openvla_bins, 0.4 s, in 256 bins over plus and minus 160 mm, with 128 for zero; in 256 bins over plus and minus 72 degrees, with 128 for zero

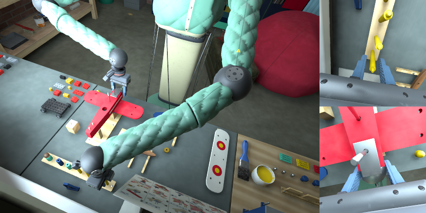R -222 -80 984, -13 71 69, -93 -32 15, 56. L -222 298 731, -8 61 78, 34 -72 60, 30. Base. Camera 854, 9 -62 -78

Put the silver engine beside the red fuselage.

128 128 128 128 128 128 168 128 128 128 128 128 128 0 128 128 128
